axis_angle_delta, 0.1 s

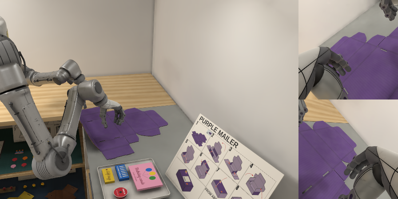R 494 -156 131, 0 0 -100, 98 19 0, 44, tips 14 21 134, 25 81 135, 7 81 135, -11 82 131. L 501 84 112, -3 -8 -100, -92 39 0, 68, tips 12 -8 134, 25 -93 135, 6 -93 135, -11 -95 131. Base. Camera 5 -1250 817, 49 76 -43, 85 -52 3

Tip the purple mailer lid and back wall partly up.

right position: 0.0 0.0 -0.1; rotation: -0.62 -0.78 -0.11 0.3; gripper: 4.4; thumb: 0.0 0.0 0.0; index: 0.0 -0.1 0.0; middle: 0.0 -0.1 0.0; ring: 0.0 0.0 0.0
left position: -4.2 0.9 -0.7; rotation: -0.34 0.10 0.93 8.6; gripper: 6.9; thumb: 0.0 0.0 0.0; index: 0.0 0.0 0.0; middle: 0.0 0.0 0.0; ring: 0.0 0.0 0.0
base: 0.0 0.0 0.0
